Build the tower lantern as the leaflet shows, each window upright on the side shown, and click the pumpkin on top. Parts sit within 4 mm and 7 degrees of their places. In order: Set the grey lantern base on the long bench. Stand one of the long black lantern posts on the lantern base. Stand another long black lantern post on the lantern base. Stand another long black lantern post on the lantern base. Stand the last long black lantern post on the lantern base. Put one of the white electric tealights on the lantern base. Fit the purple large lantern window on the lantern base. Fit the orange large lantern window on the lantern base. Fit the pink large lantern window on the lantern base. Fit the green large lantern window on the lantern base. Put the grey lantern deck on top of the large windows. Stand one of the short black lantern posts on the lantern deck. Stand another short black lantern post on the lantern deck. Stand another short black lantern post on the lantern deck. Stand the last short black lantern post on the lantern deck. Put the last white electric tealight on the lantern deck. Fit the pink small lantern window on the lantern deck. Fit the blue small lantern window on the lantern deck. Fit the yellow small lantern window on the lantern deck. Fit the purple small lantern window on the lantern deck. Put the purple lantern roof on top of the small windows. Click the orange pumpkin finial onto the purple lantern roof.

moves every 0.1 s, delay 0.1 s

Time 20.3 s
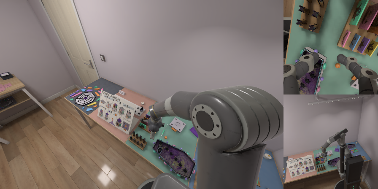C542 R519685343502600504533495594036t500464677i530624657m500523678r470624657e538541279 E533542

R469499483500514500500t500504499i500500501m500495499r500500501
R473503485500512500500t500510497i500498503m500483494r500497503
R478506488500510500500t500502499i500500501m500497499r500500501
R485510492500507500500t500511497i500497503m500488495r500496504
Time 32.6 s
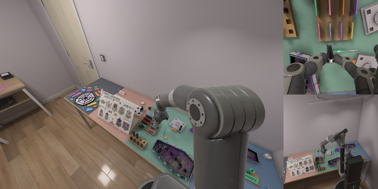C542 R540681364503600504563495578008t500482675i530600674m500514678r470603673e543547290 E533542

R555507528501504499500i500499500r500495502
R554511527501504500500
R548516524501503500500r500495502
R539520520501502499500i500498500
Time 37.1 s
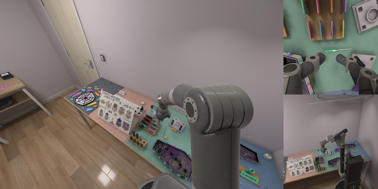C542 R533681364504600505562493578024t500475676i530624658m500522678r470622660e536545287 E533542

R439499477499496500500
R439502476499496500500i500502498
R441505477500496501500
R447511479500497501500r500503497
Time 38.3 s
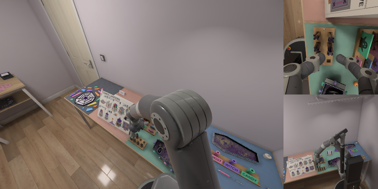C542 R490691347503600504554495584024t500475676i530623659m500522678r470617664e519549285 E533542

Rr500503497
R500504500r500504496
R500512500501500500500
R500517501t500505500i500502498m500495500r500509492
R500517501
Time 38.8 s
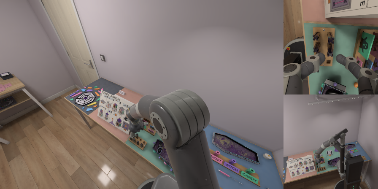C542 R489694347503600505554494584024t500475676i530623659m500522678r470615665e518551287 E533542

R500512500m500495500
R500506499t500505500m500495500
R500502499t500504500m500495500
R500501500t500504500m500495500
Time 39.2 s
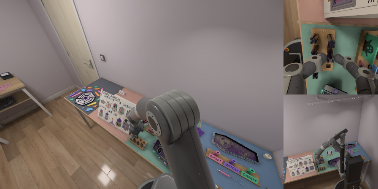C542 R489699347503600505554494584012t500481676i530622660m500516678r470620661e517552289 E533542

Rt500501499m500496498
R500500500t500505498i500499500m500490496r500502498
R500493500t500509496i500496503m500484493r500498502
R500482500t500511496i500493506m500484493r500494504
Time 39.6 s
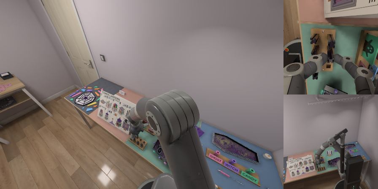C542 R489698347503600505554494584010t500482676i530620661m500515678r470619662e517552289 E533542

R506471502500503500500t500512496i500494505m500484493r500493505
R515464506500507500500i500495503r500493505
R528466514500514500500i500495503r500492505
R542475521499521500500i500497502r500492505
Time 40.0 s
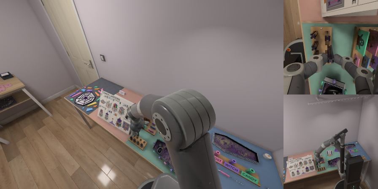C541 R494685349503600505561494579008t500483676i530609669m500514678r470611668e523546282 E533542

R552486526499526500500
R555494528500528500500r500493504
R555499527500528500500
R555501527500527499500
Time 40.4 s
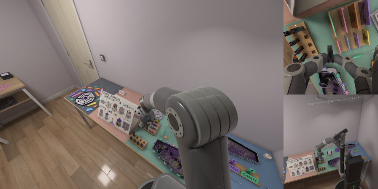C542 R517680361504600503587495549008t500483676i530605672m500514678r470603673e529546286 E533542

R556503527500527499500r500496502
R555503527500528500500
R556502527500528500500
R556502528501527499500
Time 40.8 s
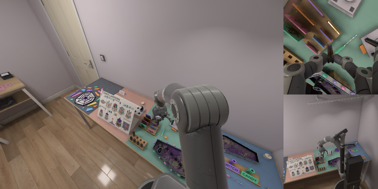C542 R541681373505600500600495508008t500483676i530606672m500514678r470598675e534552296 E533542

R555503527501527499500i500502498r500498501
R555503527500528500500
R556504527500528500500
R556507527501527499500
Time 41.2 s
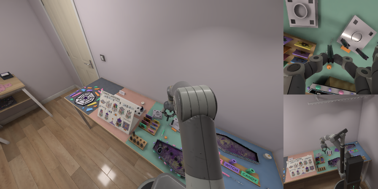C542 R566682385505600497594495465008t500483676i530603674m500514678r470597676e541562308 E533542

R551513525501525499500
R543519522501522500500
R530522515501515500500
R515521507501507499500
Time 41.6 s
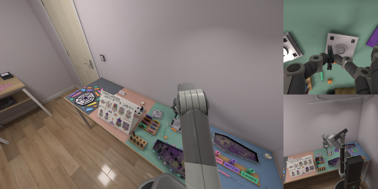C542 R587689395504600496575494434008t500483676i530602674m500514678r470597676e549576319 E533542

R504514502501502499500
R500506500
hold
hold
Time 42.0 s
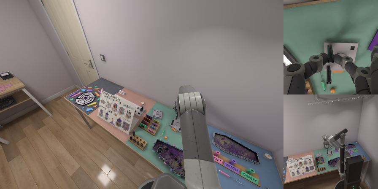C542 R590694397504600496572494431008t500483676i530602674m500514678r470597676e550579320 E533542

hold
R498500499
R497502498
R497503497501499501500
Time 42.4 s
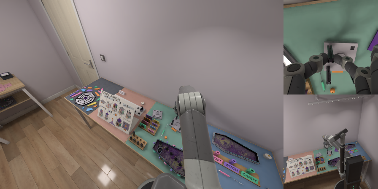C542 R589694396504600496572494431008t500483676i530602674m500514678r470597676e549578320 E533542

R498502498
R500501499500500500500
R500502499
R500502500
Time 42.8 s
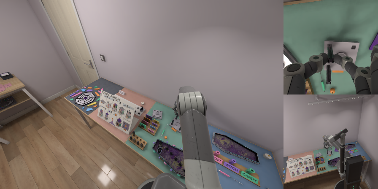C542 R588695396504600497573495432008t500483676i530602674m500514678r470597676e549578320 E533542

R500503500
R500504500
R500506500
R500506500
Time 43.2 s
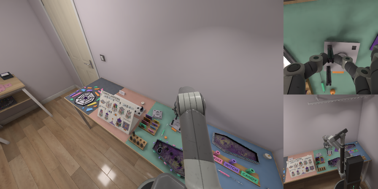C542 R588697396504600497573495432008t500483676i530602674m500514678r470597676e550579320 E533542

R500505499
R500504499
R500502500
hold
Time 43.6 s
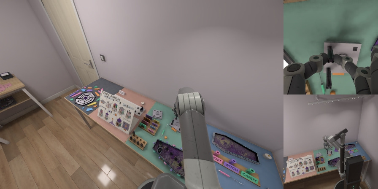C542 R588699396504600497573495432008t500483676i530602674m500514678r470597676e550580321 E533542

hold
Rt500510496i500506497m500485494
Rt500505498i500503498m500492497
R500501500t500499500i500499500m500500501
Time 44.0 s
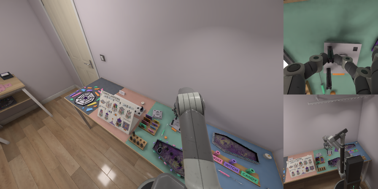C542 R588699396504600497573495432008t500483676i530604673m500514678r470597676e550580321 E533542

Rt500498500i500496502m500501500
R500500500t500497500i500495503m500503500
R500499500t500496500i500497502m500503499
Rt500494500i500505497m500506499r500509495
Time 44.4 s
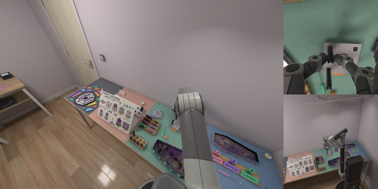C542 R588699396504600497573495432014t500480676i530600675m500517678r470597676e550580321 E533542

R500498499i500515490m500505500r500516490
R500497500t500497500i500517488r500517490
R500488500i500513491r500516489
R499479499i500512490r500514490
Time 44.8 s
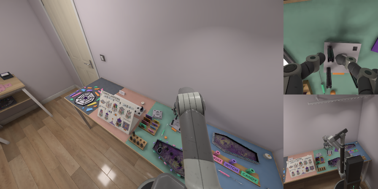C542 R588696395504600497573495432023t500475676i530615665m500522678r470614666e549578320 E533542

R490475495500499500500i500509493r500510492
R477475491
R461479485500498500500r500503497
R448484479499497500500i500501499
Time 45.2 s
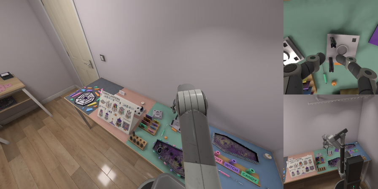C542 R578686391504600497574495433023t500476676i530624658m500522678r470624658e543569313 E533542

R442489476499497500500
R442492477500497500500r500503497
R442494477499497500500r500505496
R441495476499498500500
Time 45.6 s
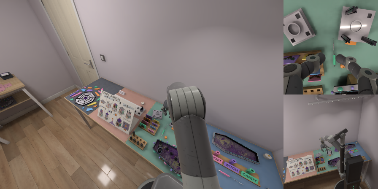C542 R553682381504600497577495437023t500476676i530624657m500522678r470622659e530559303 E533542

R441497476499498500500r500503497
R441497476499497500500
R442498476500497500500
R442499476500497501500
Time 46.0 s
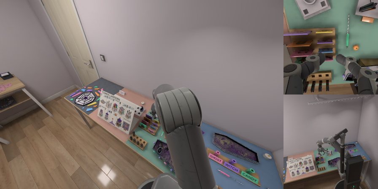C542 R526681370505600497580495440023t500476676i530624657m500522678r470625657e520553292 E533542

R441500476499497501500
R441502476499497500500
R441504476500497500500
R443506476500497500500
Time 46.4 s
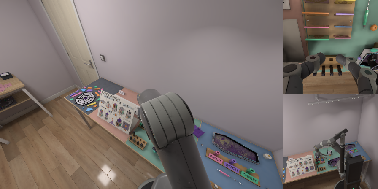C542 R500682359504600497582495443023t500476676i530624657m500522678r470625657e511552284 E533542

R450510480499497500500
R459515484
R476519490500499501500
R491517496
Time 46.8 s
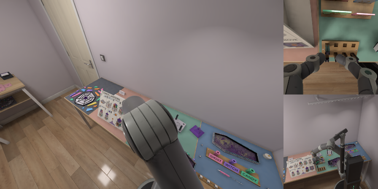C542 R482688352505600497584494446023t500475676i530624657m500522678r470625657e503555282 E533542

R499510499
hold
hold
hold
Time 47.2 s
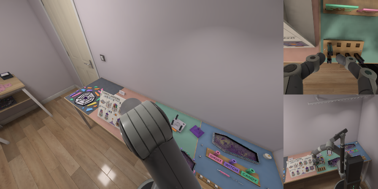C542 R482690352504600497584495446023t500475676i530624657m500522678r470625657e502556283 E533542

hold
hold
R500508500
R500516500t500504500m500496500
R500518501t500505500m500495500
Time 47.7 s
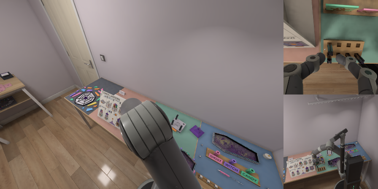C541 R482693352504600497584495446023t500476676i530624657m500522678r470625657e500558284 E533542

R501515500
R501509500t500505500m500495500
Rt500505500m500495500
R500501500t500505500m500495500
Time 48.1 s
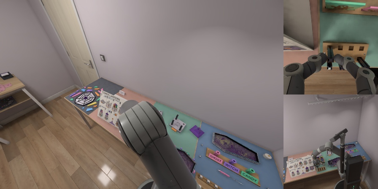C542 R482698352504600497584495446012t500481676i530624657m500516678r470625657e499560286 E533542

Rt500501500m500497499r500499501
Rt500505498i500496504m500490496r500495504
R500498500t500509496i500493506m500484493r500493506
R500488500t500511495i500493506m500483492r500493506
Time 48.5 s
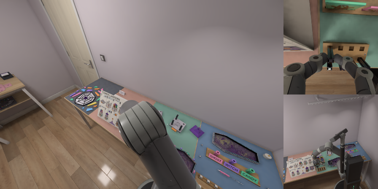C542 R482698352504600497584495446009t500482676i530622660m500515678r470621660e499560286 E533542

R503476500t500512495i500492506m500482492r500492506
R515468503i500492506r500492506
R528466507500501500500i500492506r500492506
R543471511499502500500i500492505r500492505
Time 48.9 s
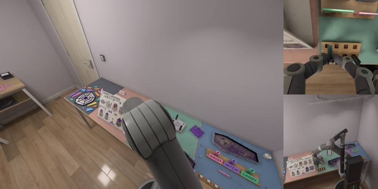C542 R488686354504600498584495445008t500483675i530612667m500514678r470612667e506553282 E533542

R555477513499503500500i500492505r500492505
R560483514500503500500i500493504r500492505
R561486515500502499500i500492504r500492505
R560490514499502499500r500492504
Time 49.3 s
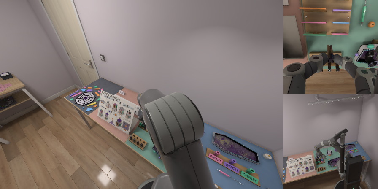C541 R514677360504600497582495442008t500483675i530603672m500514678r470603673e517549283 E533542

R561492515500503500500i500494503r500495502
R562493516500503500500i500494503r500497501
R562494515500503499500r500496501
R561496514500503499500
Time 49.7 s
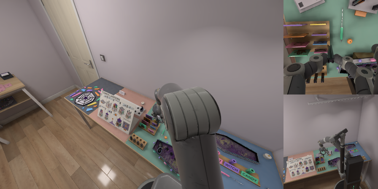C542 R541674367504600496579495439008t500483675i530596676m500514678r470597675e527549289 E533542

R562497515500503500500
R563499515500503500500
R562501515
R561504515501502499500
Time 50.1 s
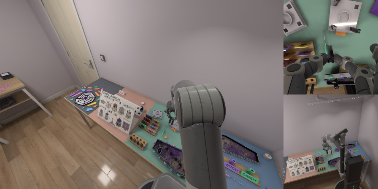C542 R569674373504600496577495436008t500483675i530595676m500514678r470594676e537553297 E533542

R561507515501503499500
R560513514500503500500
R556520513500503500500
R546530511
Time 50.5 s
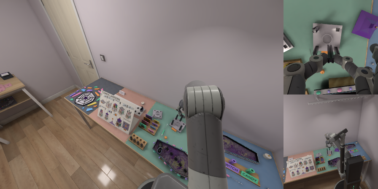C542 R595679380503600495574494433008t500483675i530595676m500514678r470594676e550562308 E533542

R532536508501501499500
R517532504
R505523501
R499511500
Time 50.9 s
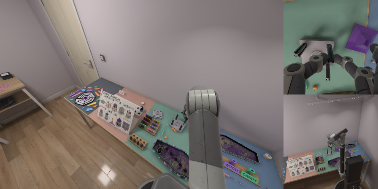C542 R605693382504600495573494432008t500483675i530595676m500514678r470594676e556571315 E533542

R499503500501501500500
hold
hold
hold
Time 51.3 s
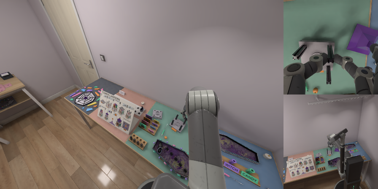C542 R605694382504600496572495431008t500483675i530595676m500514678r470594676e556572315 E533542

R499501498
R498503497
R497503497500501500500
R498503498
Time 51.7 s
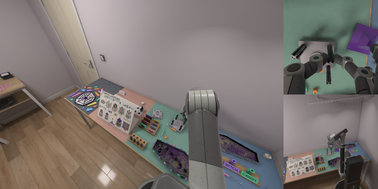C542 R604695381504600496572495431008t500483675i530595676m500514678r470594676e555571315 E533542

hold
R500502500
R500503500
R500504500
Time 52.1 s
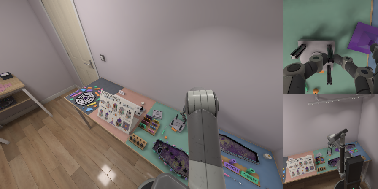C542 R604696381504600496572495431008t500483675i530595676m500514678r470594676e555572316 E533542

R500505500
R500505500
R500505500
R500504500
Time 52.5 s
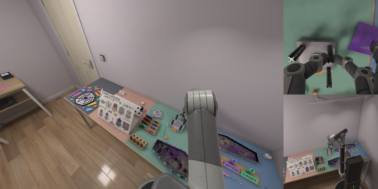C542 R604698381504600496572495431008t500483675i530595676m500514678r470594676e555573316 E533542

R500503500
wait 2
Rt500508497m500488495
Rt500502499m500496499
Rt500499500m500501500
Rt500498500m500502500
R500500500t500497500m500503500
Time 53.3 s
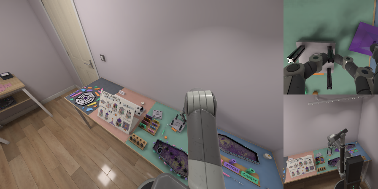C542 R604699381504600496572495431012t500481676i530595676m500517678r470594676e556573317 E533542

R500499500t500495500i500502499m500504500r500502499
Rt500494500i500515492m500506500r500516492
R500497500i500522487r500520489
R500489500i500522485m500503500
R502480499t500496500i500514489m500504500r500517488
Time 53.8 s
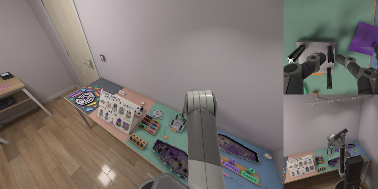C542 R604698381504600496572495431023t500476676i530611668m500522678r470609668e555572316 E533542

R508477495500502499500t500488500i500510492m500511500r500511492
R518480489501505499500t500481500m500519500r500509493
R532485481503509498500t500475500i500504497m500525500r500505496
R545489473503512497500t500477500m500522500
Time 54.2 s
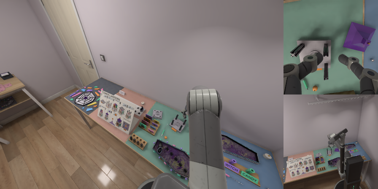C542 R609688378505600498568495427048t500464676i530624658m500535678r470622659e557566311 E533542

R552492470503514496500
R553496470504514495500
R553499469503514495500
R553500468503514495500
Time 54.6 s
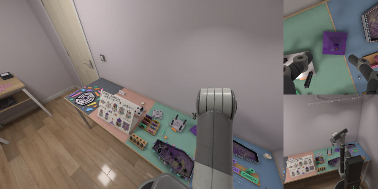C542 R632686365511599502551496414084t500445676i530624657m500552678r470625657e564564308 E533542

R553501469503514495500
R553501469502514494500
R552502470502514494500
R552502470502515494500
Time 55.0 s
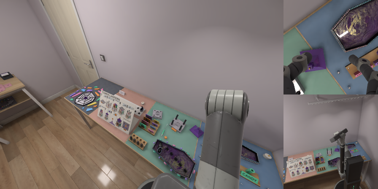C542 R656686351519598502530496405085t500445676i530624657m500553678r470625657e573566307 E533542

R553502470501514494500
R553503470501514494500
R552504470501514493500
R552504470501514493500
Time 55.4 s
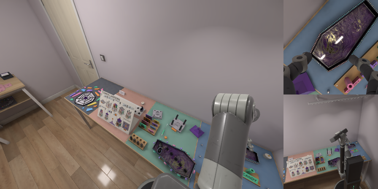C542 R680687337527596499508496400085t500445676i530624657m500553678r470625657e583572308 E533542

R552504470501514494500
R552506470500514494500
R553507470499515493500
R552508471499514493500
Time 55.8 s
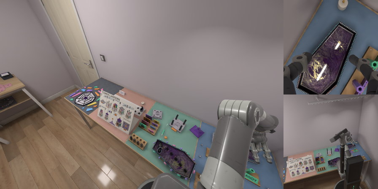C541 R704690324535593492485497401085t500445676i530624657m500553678r470625657e595584310 E533542

R551509472499513494500
R551511471499513494500
R544515475499512494500
R535518481499510495500
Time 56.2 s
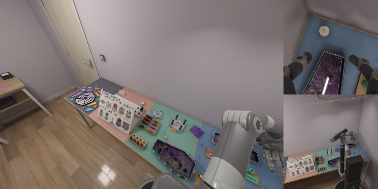C541 R727694311540590482464497407085t500445676i530624657m500553678r470625657e609601308 E533542

R520518490
R508516496500502498500
R502509499
hold
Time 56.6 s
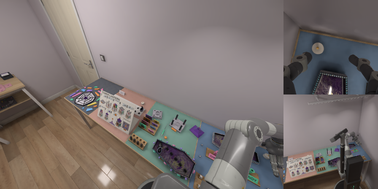C541 R735702307541589478457498410085t500445676i530624657m500553678r470625657e614609306 E533542

hold
hold
hold
R509505504500499502500t500504500m500496500
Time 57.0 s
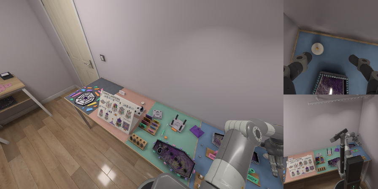C542 R735702307542588478457498410085t500445676i530624657m500553678r470625657e614609306 E533542

R518511506500499503500t500503500r500499500
R520519505500500504500t500506500i500496504m500491500r500497503
R517522505500500503500t500501500i500501500m500498500r500500499
R509522503t500505500i500498502m500493499r500499501
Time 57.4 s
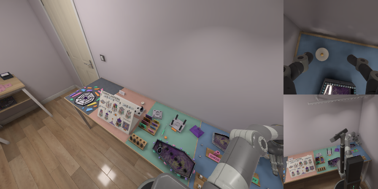C542 R742709309537590478458495410075t500448676i530623659m500547678r470624658e624623297 E533542

R503521502t500501500i500502498m500502500r500501499
R500512501501500500500
hold
R500500500
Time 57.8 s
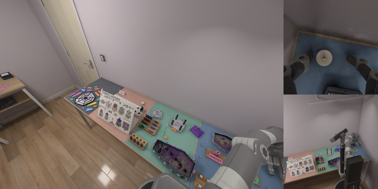C542 R743715309537591478458496410075t500450676i530623659m500548678r470623659e626628295 E533542

Rt500504500m500495500
Rt500505500
hold
Rt500505500m500495500
